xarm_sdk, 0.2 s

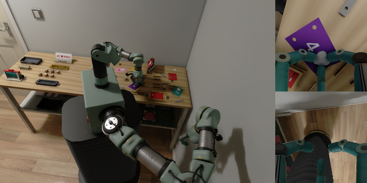R 393 -332 231, 0 0 -100, -87 -49 -1, 36, tips 0 -26 133, 23 13 133, -23 13 133. L 338 367 55, -3 -9 -100, -58 81 -5, 24, tips 0 21 133, 17 -10 133, -17 -10 133. Base. Camera -25 -633 990, 25 68 -69, 95 -30 5
right.set_servo_cartesian([393.0, -331.9, 231.4, -179.6, 0.1, -61.0])
right.set_gripper_position(215)
right.move_thumb(0.0, -26.0, 132.8)
right.move_index(22.5, 12.8, 132.6)
right.move_middle(-22.5, 12.8, 132.6)
left.set_servo_cartesian([337.9, 367.0, 54.9, -176.9, -4.4, -144.8])
left.set_gripper_position(145)
left.move_thumb(0.0, 20.8, 133.0)
left.move_index(17.4, -9.8, 132.9)
left.move_middle(-17.1, -9.5, 132.7)
base.move(0.0, 0.0, 0.0)

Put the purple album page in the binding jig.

right.set_servo_cartesian([393.5, -332.4, 231.0, -179.6, 0.2, -61.0])
right.set_gripper_position(219)
right.move_thumb(0.0, -25.8, 132.8)
right.move_index(22.8, 12.9, 132.7)
right.move_middle(-22.8, 12.9, 132.7)
left.set_servo_cartesian([363.9, 304.7, 66.0, -177.0, -1.9, -168.2])
left.set_gripper_position(55)
left.move_thumb(0.0, 8.9, 125.4)
left.move_index(1.5, -0.8, 121.2)
left.move_middle(-2.0, -0.6, 121.3)
